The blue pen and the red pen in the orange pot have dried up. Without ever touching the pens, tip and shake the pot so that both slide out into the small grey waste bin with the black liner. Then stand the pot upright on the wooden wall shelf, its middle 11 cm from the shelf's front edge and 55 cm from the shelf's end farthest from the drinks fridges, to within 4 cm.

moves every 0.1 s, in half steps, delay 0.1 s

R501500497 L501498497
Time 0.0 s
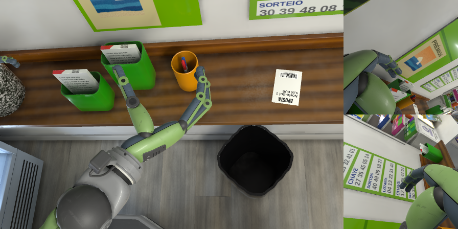C568 R468630316497502600595532502118t515472641i523610644m506610644e389636183 L356680342598510485485495401118t515527641i523390644m506390644e268631248

R503510501499498498500
R505528506499496498500t500501500
R512560516497490495500i500499500m500499500
R519594526495486494500t500501501i500498500m500498500 L500500500
R523620535493482490500i500499500m500499500
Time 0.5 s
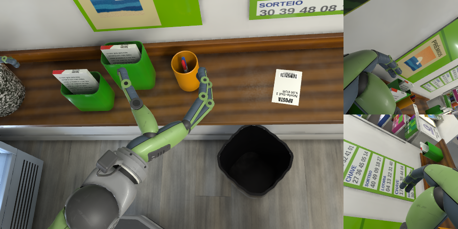C568 R469635317494502600595530505118t515474641i523610644m506610644e391636183 L356680342598510485485495401118t515527641i523390644m506390644e268631248

R526634541492480488500t500501501i500498500m500497500
R527638543492478488500t500499500i500499500m500499500
R527640543492478488500t500501501i500498500m500498500
R526640541492478488500t500501500i500501500m500501500
R526640541494480487500i500499500m500499500e638494550
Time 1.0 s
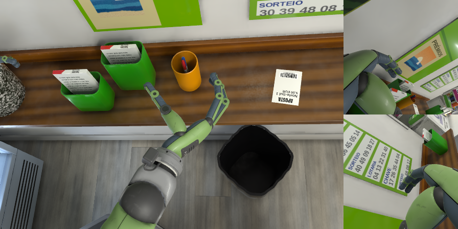C568 R473662325480509598596523517118t515474642i523607644m506607644e417632182 L356680342598510485485495401118t515527641i523390644m506390644e268631248

R524642537493480486500i501500500m499500500
R523642535494482487500t500501501i500495500m500494500
R522642532493482486500i500499500m500499500
R519642531496484486500i500496500m500495500
R515642533495486485500i500502500m500502500
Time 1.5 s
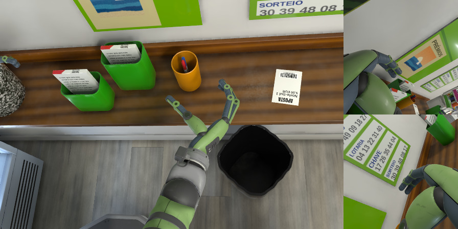C568 R478691333468515594594515529113t516476642i523605644m506605644e443631195 L356680342598510485485495401118t515527641i523390644m506390644e268631248

R508642536497488484500i500501500m500501500
R501636544499490483500
R489628552500494482500
R482604551502498486500
R478574543503502488500
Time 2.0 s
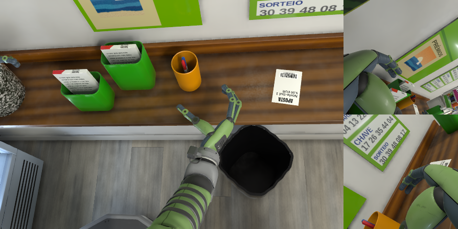C568 R478720342463520591593505536114t515476642i523606644m506605644e456632227 L356680342598510485485495401118t515527641i523390644m506390644e268631248

R482542528503502492500
hold
hold
R498500501
hold
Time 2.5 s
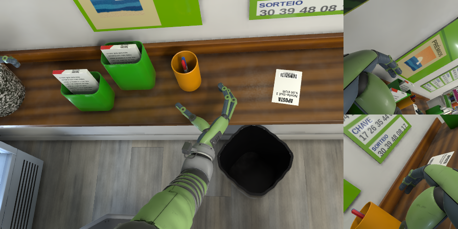C568 R476727346465521591593500536114t515476642i523606644m506605644e459636243 L356680342598510485485495401118t515527641i523390644m506390644e268631248

L499498498
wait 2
R498496496
hold
R498496496
R498496496
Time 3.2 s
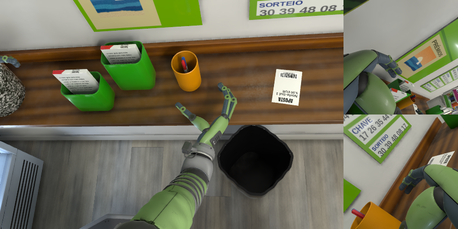C568 R476727347465521591593500536114t515476642i523606644m506605644e459636243 L357680342598510485485495401118t515527641i523390644m506390644e268631248

hold
hold
hold
R492502515t500501500
R483508534
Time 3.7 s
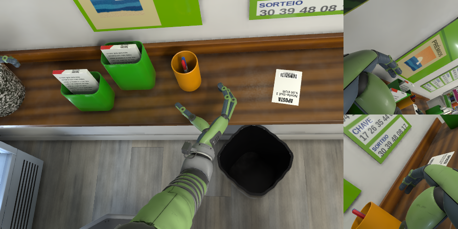C568 R476727346465521591593500536114t515476642i523606644m506605644e459636243 L357680342598510485485495401118t515527641i523390644m506390644e268631248

R472514562t500505502i500497500m500498500
R464518583t499503500m500497500
R462520593t500503501i500499500m500499500
R460520594t500506501i500497501m500499500
R465518581t500502499i500496500m500496500
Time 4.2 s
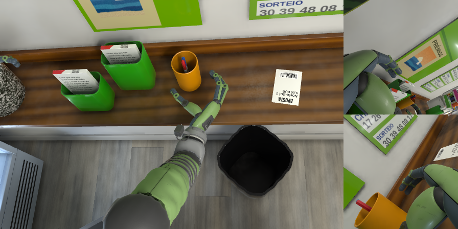C568 R470730360465521591593500536107t515481643i523603644m506603644e458639254 L357680342598510485485495401118t515527641i523390644m506390644e268631248

R471514569t500502500i500498500m500498500
R479508550t500498499m500498500
R487504533t500502501i500496500m500495500
R492502515t500502502i500496500
Ri500496500m500495500
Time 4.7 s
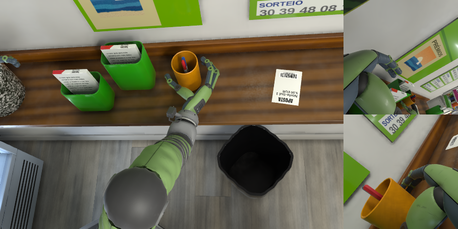C568 R465733373465521591593500536099t515484644i523598644m506598644e456643265 L356680342598510485485495401118t515527641i523390644m506390644e268631248

Rt500501499i500496500m500495500
Rt500498498i500496500m500495500
Ri500496500m500495500
Rt499500500i500495500m500495500
Rt500504502m500495500
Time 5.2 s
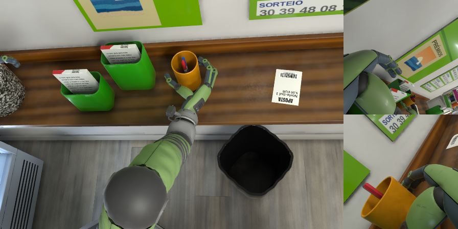C568 R465733373465521591593500536093t515483643i523592644m506590644e456643266 L356680342598510485485495401118t515527641i523390644m506390644e268631248

R499496498t500509499i500495500m500495500
R499488498t500508499i500495500m500495500
R501476497t500501500i500495500m500499500
R503456492t500501501i500499500m500499500
R506442484t500507502i500497499m500497499
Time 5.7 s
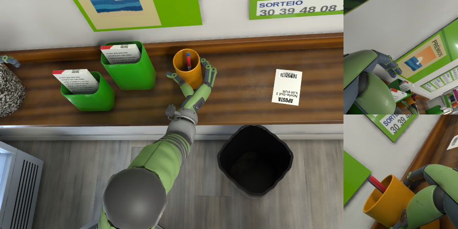C568 R465732373465521591593500536085t515486643i523586644m506587644e456642265 L357680342598510485485495401118t515527641i523390644m506390644e268631248

R506442480t500513503i499494499m500495499
R505452478t500515504i499491499m500494499
R503470483m500493499
hold
Rt500510502i500490499m501492498
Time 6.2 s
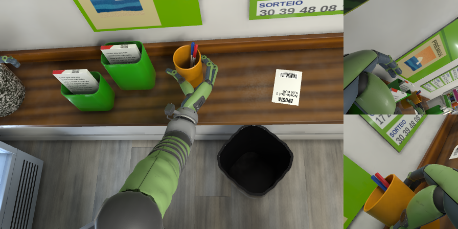C568 R466722370465521591593500536080t515492645i523586644m505588644e455638255 L356680342598510485485495401118t515527641i523390644m506390644e268631248

hold
hold
R509494481499500498500
R519490460498500496500
R538486425496500495500
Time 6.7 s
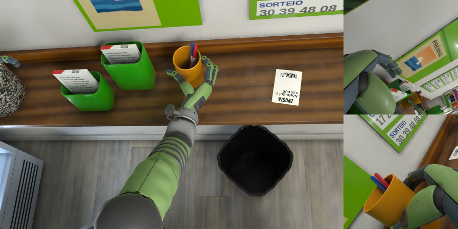C568 R467722369465521591593500536081t515490644i524586644m506587644e456637254 L356680342598510485485495401118t515527641i523390644m506390644e268631248

R551482397493498494500
R561484376490498494500
R567488369489498492500t501511503m499493499
R568496368489498490500
R571506369489500490500
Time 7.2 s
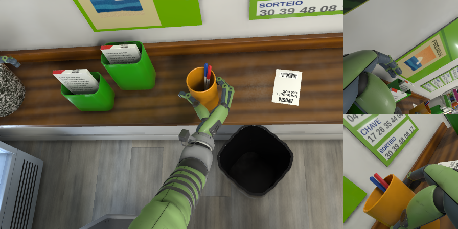C568 R478720348466528590593498536081t515491645i524586644m506587644e457633235 L356680342598510485485495401118t515527641i523390644m506390644e268631248

R572518371486500489500
R575530377487500486500
R574548385486502484500
R572566395485504483500t501509502
R567586411484506481500
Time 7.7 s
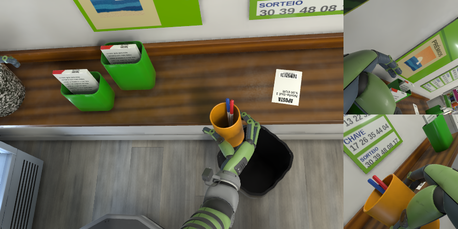C568 R493726323469538587593493536080t515491645i523586644m505587644e455632221 L356680342598510485485495401118t515527641i523390644m506390644e268631248

R563602426483508477500
R556618445484508475500
R549626459483510473500
R543634473483512473500
R536636483483512473500
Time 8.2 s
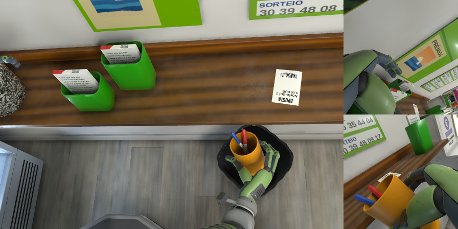C568 R506749310481552583593482533081t516490645i523586644m505587644e464637237 L357680342598510485485495401118t515527641i523390644m506390644e268631248

R532640494483512473500
R529640500483512473500
R527642505483514473500
R526642508482514471500e547640628
R525642510482514471500
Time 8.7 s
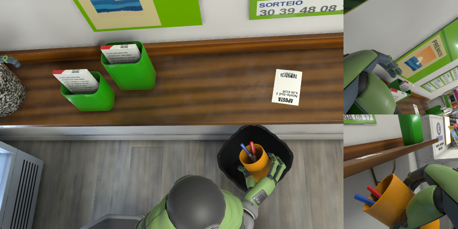C568 R513778309499564577590468528081t516490645i523586644m505587644e479658264 L357680342598510485485495401118t515527641i523390644m506390644e268631248

R525642515482514471500
R524642518482514471500
R523642520482514471500t500509502i499491500m501493499
R523642520481514469500e499652578
R524640522479516470500
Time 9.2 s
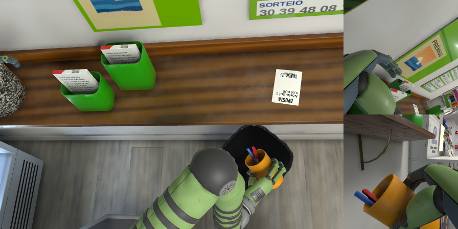C568 R520808312519571568585453525081t516490644i523586644m506587644e485688285 L357680342598510485485495401118t515527641i523390644m506390644e268631248

R524640524479516470500
R524640527479516470500
R525642526478514468500
R524642527478514468500
R524642527478516468500
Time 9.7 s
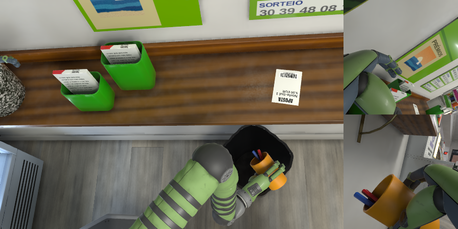C568 R527837317541573554576440524081t515490644i523585644m506587644e483719297 L357680342598510485485495401118t515527641i523390644m506390644e268631247

R524642527479516470500
R524638527478516473500
R523630525479514474500
R516604521484510479500
R511574515489506485500
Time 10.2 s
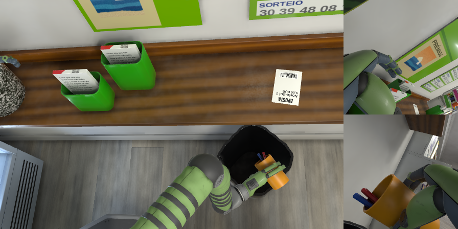C568 R533865321560570539565429527081t515490644i523585644m506587644e476749298 L357680342598510485485495401118t515527641i523390644m506390644e268631247

R506540508494504492500
hold
hold
hold
Rt499509502m500494499
hold
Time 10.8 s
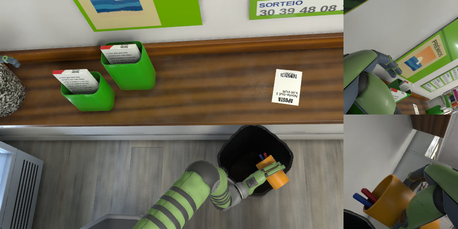C568 R534873323564568534562427528081t515490644i523585644m506587644e472761296 L357680342598510485485495401118t515527641i523390644m506390644e268631247

hold
R500496500494498496500
R502498499488498493500
R502498499476498487500
R504498498467496482500
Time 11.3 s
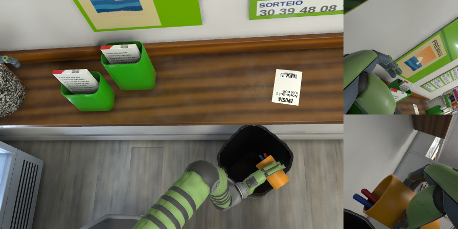C568 R534872323565568533561427530082t514489644i523585644m506587644e472761297 L357680342598510485485495401118t515527641i523390644m506390644e268631247

R503498501460496481500
R501498502458496480500
R500498504457496478500
R499498507457496478500
R499498512458494478500t501510503i499492499
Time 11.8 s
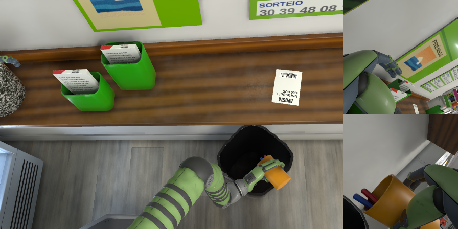C568 R535873322573566518551430550082t515489644i523585644m506587644e467761300 L357680342598510485485495401118t515527641i523390644m506390644e268631247

R496498515459494479500
R494498516458494480500
R493498519458496480500
R493496519460496481500
R496494515467496482500
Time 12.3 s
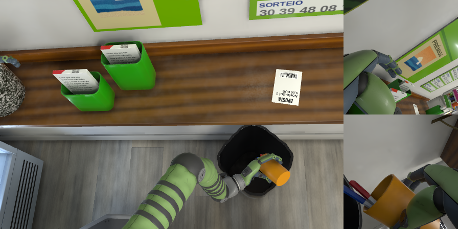C568 R535872324582557502539442571081t515490644i523585644m506587644e461762303 L357680342598510485485495401118t515527641i523390644m506390644e268631247

R511466495479498488500
R523448478
R510472489
R491514509
R493510503
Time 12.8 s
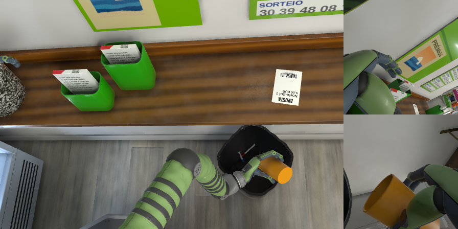C568 R537866323586550495534450580081t515490644i523585644m506587644e459758306 L357680342598510485485495401118t515527641i523390644m506390644e268631247

R507480488500500500500
R506484493
R488520512
R479540521
R484530514
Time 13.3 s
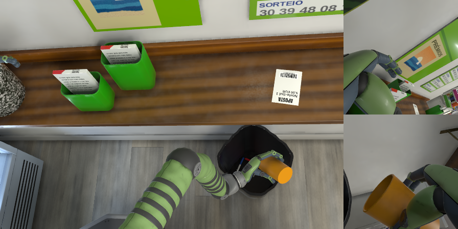C568 R536868324586550495533450580081t515490644i523585644m506587644e458759306 L357680342598510485485495401118t515527641i523390644m506390644e268631247

hold
hold
R498498501
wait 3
R499498503
hold
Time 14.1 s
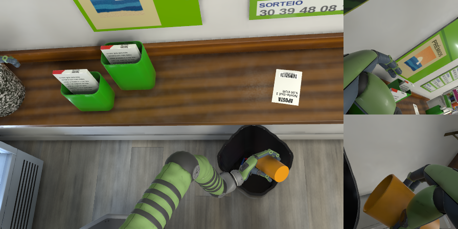C568 R535872326586550495534450580081t515490644i523585644m506587644e457763305 L357680342598510485485495401118t515527641i523390644m506390644e268631247

hold
hold
hold
R502498490504500505500
R506500480512500512500
R510498464523500520500
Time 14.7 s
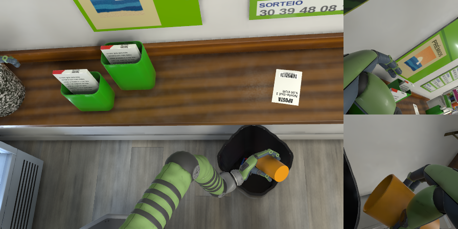C568 R535872326586551496534450579081t515490644i523585644m506587644e457763305 L357680342598510485485495401118t515527641i523390644m506390644e268631247

R512498455531500528500
R512492450536500529500
R514484449538500533500
R512472450538502533500
R510458451538502533500
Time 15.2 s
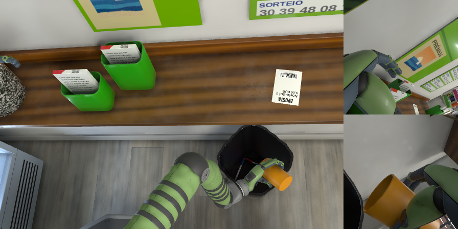C568 R536872318574566509545441568081t515490644i523585644m506587644e465758303 L357680342598510485485495401118t515527641i523390644m506390644e268631247

R505442454538502533500
R504424456538502533500
R499402461538502533500
R496382464537502531500
R491366471535502528500
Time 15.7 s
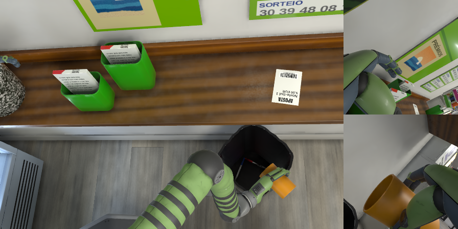C568 R537859310558577527560438551081t515490644i523585644m506587644e476744300 L357680342598510485485495401118t515527641i523390644m506390644e268631248

R489358476532502525500
R487354482530500521500
R487354486527500520500
R485354487526500519500
R484354490525500519500
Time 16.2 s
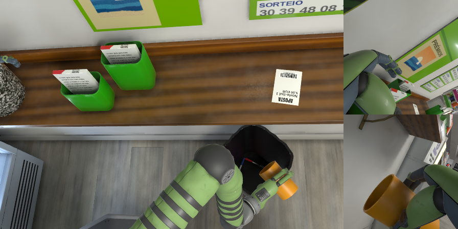C568 R534831307545578543570439537081t515490644i523585644m506587644e484717296 L357680342598510485485495401118t515527641i523390644m506390644e268631248

R482354491525500519500
R482354491525502519500e492356451
R483354488525502519500e486358442
R484356490525502519500
R483356492525502519500
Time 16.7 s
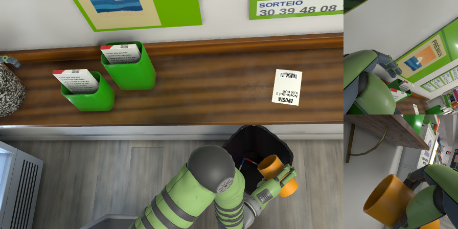C568 R530802306535576556579444527081t515490644i523585644m506587644e484688287 L357680342598510485485495401118t515527641i523390644m506390644e268631248

R481356493525502521500
R480354496525502521500
R479356499526502523500
R479356503526502523500
R479358508526502523500t499509502i500492499m499494499
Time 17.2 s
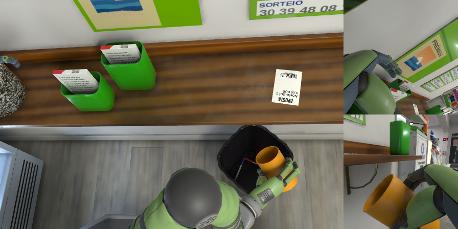C568 R526773306525569568587453516081t515490644i523585644m506587644e478659268 L357680342598510484485495401118t515527641i523390644m506390644e268631248

R477358517528502522500
R476362524528502522500
R472366535529502524500
R471370547529502524500
R469378561531500523500
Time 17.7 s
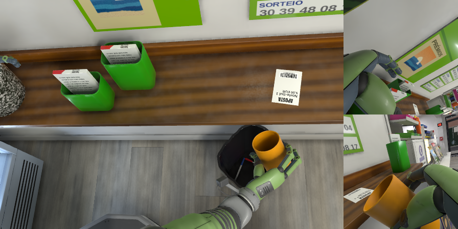C568 R521745312516558580594466507082t514489644i523585644m505587644e465638241 L357680342598510484485495401118t515527641i523390644m506390644e268631248

R469386574532500525500
R467402590532500525500
R465418605532498525500
R467440617531498523500
R468462625531498523500
